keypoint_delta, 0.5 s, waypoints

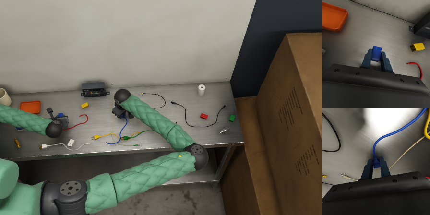R -198 1607 956, -11 99 9, -65 0 -76, 20. L -545 1606 936, -13 67 73, 99 0 17, 24. Camera 1624, 1 85 53, 100 -2 0

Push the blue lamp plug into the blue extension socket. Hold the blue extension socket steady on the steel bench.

R504347493408479498446479522 L495329466530492498579505507
